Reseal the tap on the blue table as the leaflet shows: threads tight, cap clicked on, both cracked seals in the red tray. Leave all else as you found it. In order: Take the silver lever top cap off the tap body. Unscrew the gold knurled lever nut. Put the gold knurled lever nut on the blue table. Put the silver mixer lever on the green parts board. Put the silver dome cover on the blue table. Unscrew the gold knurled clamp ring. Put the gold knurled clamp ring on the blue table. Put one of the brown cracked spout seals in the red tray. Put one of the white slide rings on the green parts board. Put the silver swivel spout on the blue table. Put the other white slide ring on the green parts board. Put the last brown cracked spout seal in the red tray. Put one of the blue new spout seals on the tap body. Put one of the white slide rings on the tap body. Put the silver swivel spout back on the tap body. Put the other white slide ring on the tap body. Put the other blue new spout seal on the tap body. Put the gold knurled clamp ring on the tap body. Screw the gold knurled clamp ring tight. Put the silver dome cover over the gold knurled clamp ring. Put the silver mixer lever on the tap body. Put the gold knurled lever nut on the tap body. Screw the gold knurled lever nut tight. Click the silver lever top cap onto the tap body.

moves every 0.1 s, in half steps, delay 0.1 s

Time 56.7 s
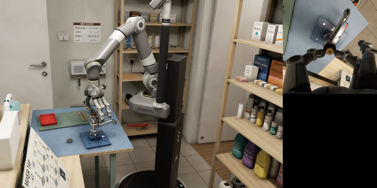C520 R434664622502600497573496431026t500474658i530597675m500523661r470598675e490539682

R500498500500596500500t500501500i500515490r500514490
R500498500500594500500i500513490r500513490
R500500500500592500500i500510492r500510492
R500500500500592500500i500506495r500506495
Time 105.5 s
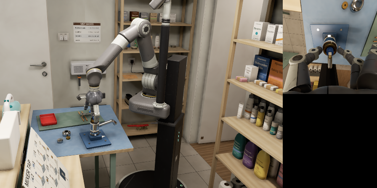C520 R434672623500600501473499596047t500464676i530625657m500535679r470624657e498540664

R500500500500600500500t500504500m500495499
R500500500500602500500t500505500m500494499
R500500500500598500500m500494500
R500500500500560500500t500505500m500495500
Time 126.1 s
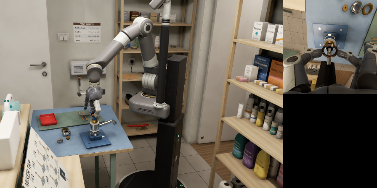C520 R434664623500600499459501591042t500466659i530610669m500531661r470610669e501539667

R479442512i500497501r500501499
R457452526
R431474541502500499500i500497502r500500499
R410494553r500498501
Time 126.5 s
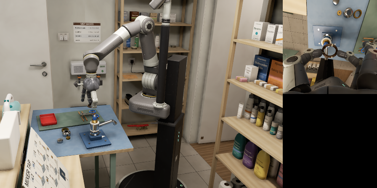C520 R428652627500600499459500591042t500466659i530606670m500531661r470610668e503537672

R402508558i500499501r500496502
R400514559r500496503
R404522559
R406528558e434532477
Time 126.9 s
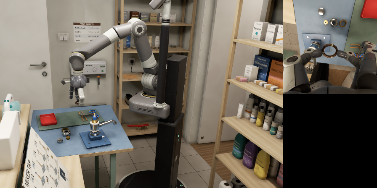C520 R406654640501600500459500591042t500466659i530605671m500531661r470607670e492541668

R408536557e431538479
R411544555r500500499
R411550555
R410552553
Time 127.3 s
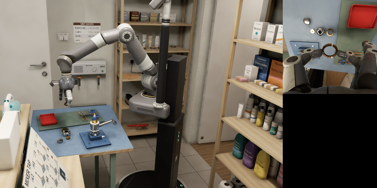C520 R385663652501600500459500591042t500466659i530605671m500531661r470605671e475550664

R412552552
R414552551
R413552554
R412552552499500503500
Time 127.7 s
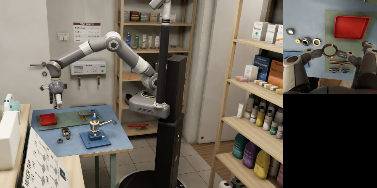C520 R366675664501600500459500591042t500466659i530605671m500531661r470606670e457563665

R414550551
R417550549
R431540541
R451528528
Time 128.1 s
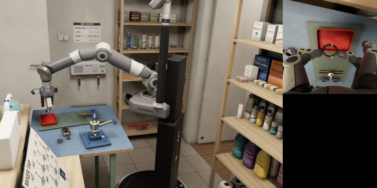C520 R347686675502600500459501591042t500466659i530605671m500531661r470606670e440581671

R473514513
hold
hold
hold
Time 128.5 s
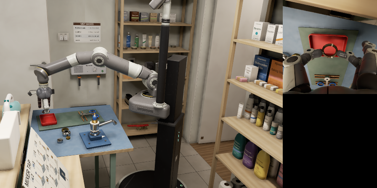C520 R342689678501600500459500591042t500466659i530605671m500531661r470606670e435590674

R499516494
R498534488
R498548488
R500550491
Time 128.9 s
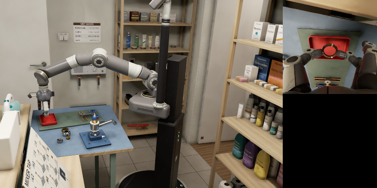C520 R341694676500600500459500591042t500466659i530605671m500531661r470606670e435591674

R500544496
R500534500t500503499m500496498r500499501
R501518502t500501500m500499500r500500501
Rt500499500m500501500r500500499
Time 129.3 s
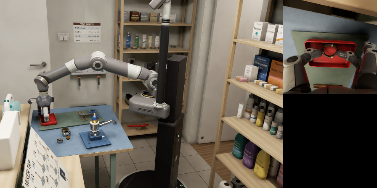C520 R341703676501600500459500591042t500466659i530605671m500531660r470606670e433596673

Rt500497500m500502500r500500499
Rt500496500m500504500r500500499
Rt500497500i500507495m500503500r500508496
Rt500497502i500513491m500504503r500510494
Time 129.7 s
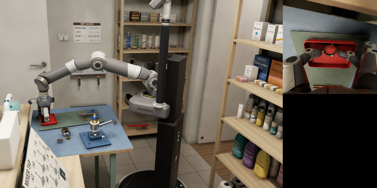C520 R341703676500600500459500591047t500464659i530605671m500534661r470606670e433596673

R500494500i500515490r500511493
R500490500t500497504i500511492m500504505r500511492
R500486500t500498504i500507494r500509493
R500482500t500498503i500504496r500506495
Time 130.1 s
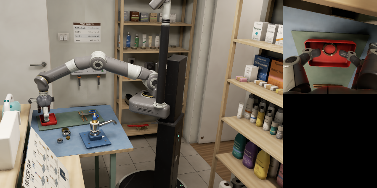C520 R341701676500600500459500591054t500461661i530620661m500538665r470621661e433596673

R500470500
R500458500i500502498r500504497
R501456502
R500464500r500502498
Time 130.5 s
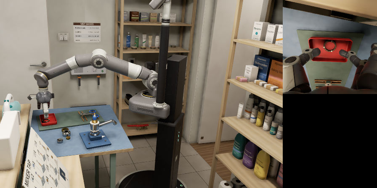C520 R341694676500600500459500591057t500459664i530624657m500539666r470623658e434592673

R500480500i500501500r500501499
R500494500
hold
hold
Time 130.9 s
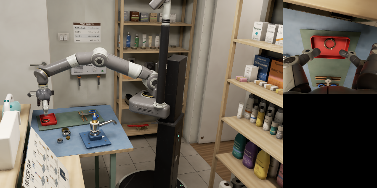C520 R341690676500600500459500591056t500459664i530625656m500539666r470625657e435590673

hold
hold
hold
R502502499
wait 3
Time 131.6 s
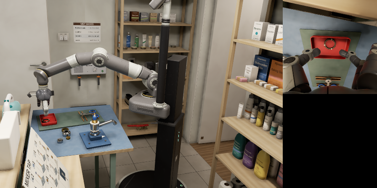C520 R342691676500600500459500591056t500459664i530625657m500539666r470625657e435590673

Rt500498502i500498501m500502502
Rt500486510i500490508m500513509
Rt500467514i500479514m500532513
Rt500459512i500472518m500538511
Rt500464505i500475514m500533504
hold
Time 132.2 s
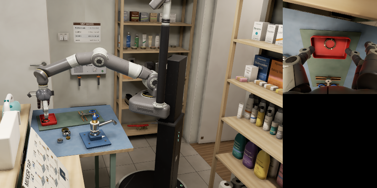C520 R341691676500600500459500591113t500432677i530606670m500568679r470625657e435590673

Rt500490498m500512498
Rt500494498m500506499
hold
R501484502
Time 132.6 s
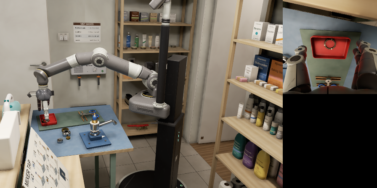C520 R341691676500600500459500591152t500410677i530591678m500590678r470625657e435590673

R501456502
R519442489t500508500i500491500m500492500
R554448470t500512500i500487500m500488500
R580456455i500488500m500489500
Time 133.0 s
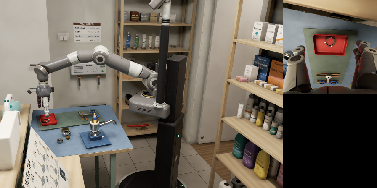C520 R343683675500600500459500591152t500409676i530589678m500589679r470625657e438585673

R588458453t500509499i500489500m500490499e571418462
R589458454t500508499i500489500m500490499
R588460453t500508500i500489500m500489500
R588458453t500507500i500489500m500488500
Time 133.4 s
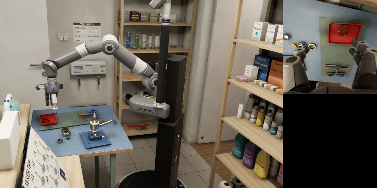C520 R362674664499600500459500591128t500422676i530573678m500573678r470625657e454566666

R588458453t500507500i500489500m500488500
R588458453t500507500i500488500m500488500
R586458454t500508499i500488500m500488500
R588460453t500509499i500488500m500488500
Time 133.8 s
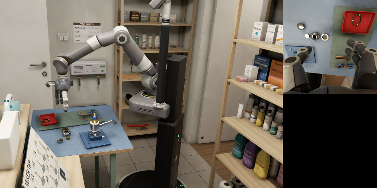C520 R382664654499600500459500591106t500430676i530559678m500559678r470625657e471552664

R590466452502500499500t500509500i500488500m500488500
R592472451t500510500i500488500m500488500
R592478451t500510500i500495500m500495500
R593486450t500511500i500495500m500495500
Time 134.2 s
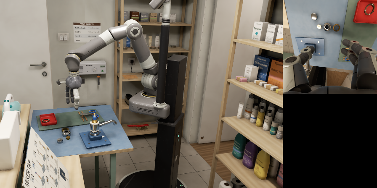C520 R402657643498600500459499591082t500439676i530545678m500545678r470625657e488543666

R592494448503500496500t500510500i500498500m500498500
R592498448t500512500
R591502449502500499500t500502500i500497500m500497500r500499501
R578502459t500502499i500496499m500496499r500493506
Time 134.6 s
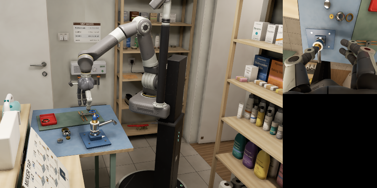C520 R423655632499600501459499591067t500451676i530541678m500541678r470625657e500538671

R558502469t500501500i500499500m500499500r500500499
R533502481t500505500i500499500m500499500r500499501
Rt500503500i500502500m500502500r500504497
R502500499i500500499m500499500r500502499
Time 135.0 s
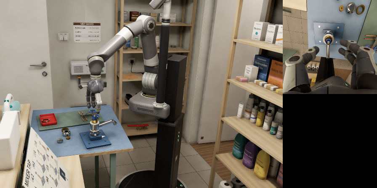C520 R436655625499600502459498591062t500454676i530539678m500539678r470622659e506536674

Rt500502500i500502500m500502500r500501499
Ri500501500m500501500
R500514500
R500538500r500503497
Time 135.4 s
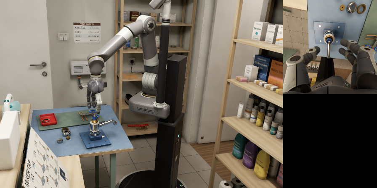C520 R436655624499600502459498591060t500456676i530540678m500540678r470623659e506536674

R501562497
R501580497e477518455
R501580502
R501562502
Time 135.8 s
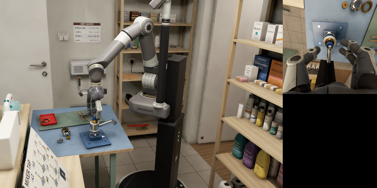C520 R436668624500600502459498591060t500457676i530540678m500540678r470622659e501539666

R499538503
R501516502
R500502500
hold
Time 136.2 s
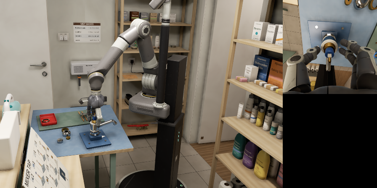C520 R436678624500600502459498591060t500457676i530540678m500540678r470622659e498541661

Rt500505500i500495500m500495500r500502498
hold
Rt500505500
Rt500505500i500495500m500495500r500503497
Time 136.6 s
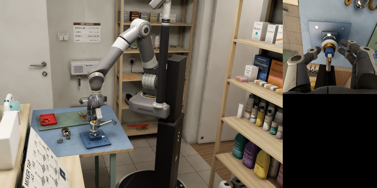C520 R436678624499600502459498591054t500460676i530537678m500537678r470622660e498541662

Rt500505500i500495500m500495500
Rt500505500m500495500
Rt500499500i500496500m500499500
Rt500499500i500496500m500501500
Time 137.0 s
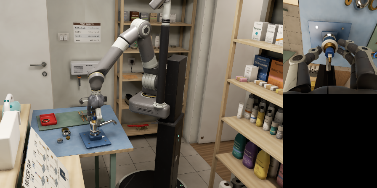C520 R436678624499600502459498591046t500463676i530532678m500533678r470621660e498541662

Ri500496501
Ri500496500
Rt500504499i500499499m500498499r500503497
Rt500507499i500498499m500495499r500499500
Rr500496503
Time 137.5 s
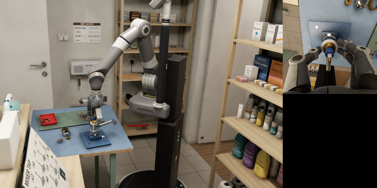C520 R436678624499600502459498591048t500462676i530529678m500533678r470621660e498541662

Ri500497499r500495504
Rt500505499i500496499r500497502
Rr500498501
hold
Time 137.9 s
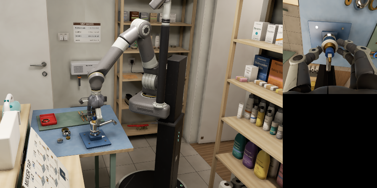C520 R436678624499600502459498591045t500464676i530529678m500533678r470612668e498541662

R500488500
R500466500
R500446500
R501438502
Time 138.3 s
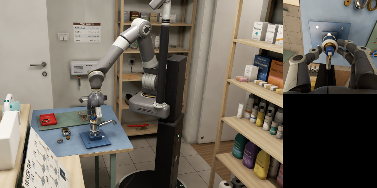C520 R436674624499600502459498591045t500464676i530529678m500533678r470606672e500540664

R501436502
R500436500
R492440511500490500500
R484448532502474499500
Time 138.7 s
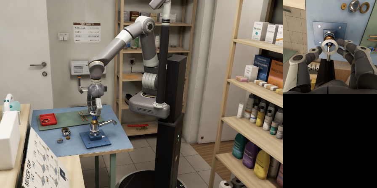C520 R436660624499600501459499591045t500464676i530529678m500533678r470606672e505537671

R472464557501456497500
R464488575499442498500
R460504584500434500500
R459510583500432500500
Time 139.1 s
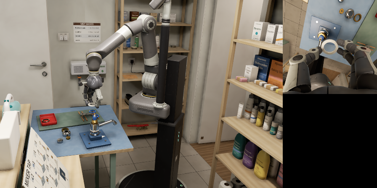C520 R431652636499600501432499574045t500464676i530529678m500533678r470606672e506535679

R461514582500434500500
R460526584502436499500
R457540591502438499500
R458556588500444500500
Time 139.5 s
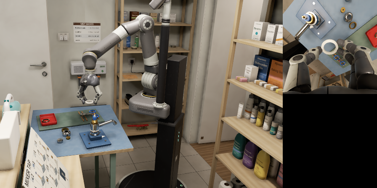C520 R422656655500600500405500530045t500464676i530529678m500533678r470606672e503536681

R461568582500452500500e444518481
R463574576501458502500
R463578573501462502500
R466580574501462502500
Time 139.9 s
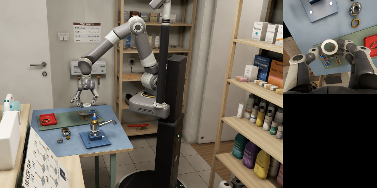C520 R413671673500600500400500492045t500464676i530529678m500533678r470606672e490540677

R465578572501462502500
R472566560501468502500
R480548541499476503500
R488526523499486503500
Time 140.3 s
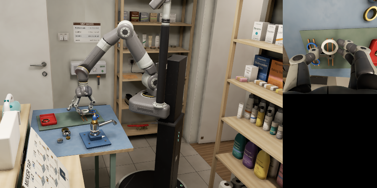C520 R405688689501600500406501465045t500464676i530529678m500533678r470606672e473547679

R496508509
hold
R502500499
hold
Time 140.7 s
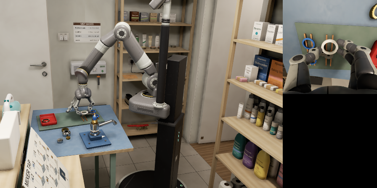C520 R404691692500600500409500459045t500464676i530529678m500533678r470606672e470549681

R501514502501500502500
R503536501505500504500
R501548502506500506500
R500546500r500506496
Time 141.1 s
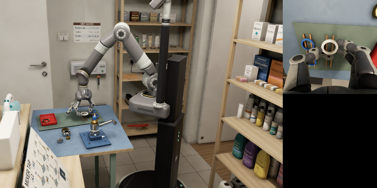C520 R404695692499600501409499459045t500464676i530529678m500533678r470606672e468550680

R502530499t500502500i500498500m500498500r500503498
R500512500t500499500i500501500m500501500r500500501
Rt500498500i500502500m500502500r500499501
Rt500497500i500503500m500503500
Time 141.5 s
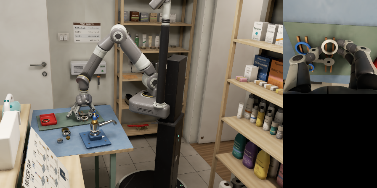C520 R404702692497600503409499459046t500464676i530529678m500533678r470606671e464553679

Rt500495500i500504500m500504500
Rt500492500i500510500m500506500r500506496
Rt500491500i500512500r500511492
Rt500492500i500511500r500514490
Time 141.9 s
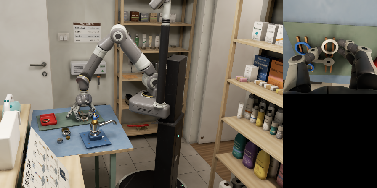C520 R404702692497600503409498459053t500461676i530534678m500537678r470607671e464553679

Rt500493500i500508500r500512490
hold
Rt500498500r500506495
Rt500504500i500497500m500497500r500505496
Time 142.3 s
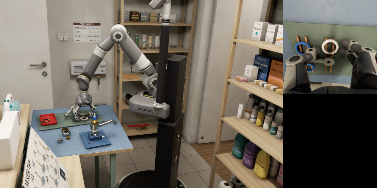C520 R404702692497600503409498459063t500454676i530544678m500540678r470619662e464553679

Rt500507500i500495500m500496500r500500499
Rr500495504
Ri500495500r500492506
R500482500t500504500i500496500r500492506
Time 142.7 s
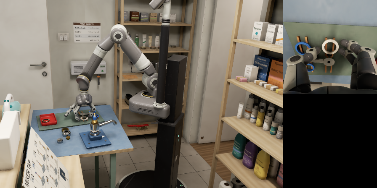C520 R404702692497600503409498459056t500457676i530541678m500537678r470619662e464553679

R500454500t500502500i500498500m500501500r500492505
R509434483500510500500r500497502
R523426455500524500500t500498500i500502500m500503500r500505496
R528422436499532498500t500495500i500504500m500505500r500512491
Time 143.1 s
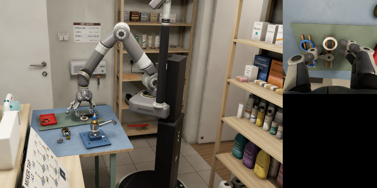C520 R405693691497600503408498462053t500460676i530538678m500537678r470610668e471549679

R532420431499536498500i500504500r500513490
R533422433499536498500e575470486
R532422431499536498500
R532422427499538498500m500501500
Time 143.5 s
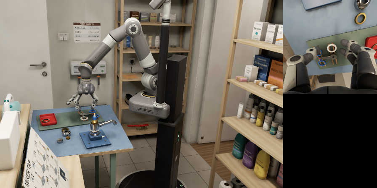C520 R412675676497600502401497487062t500456676i530541678m500542678r470623658e488541676

R534426426501540497500
R537438419499546498500
R541454410499558498500
R543470409499566498500
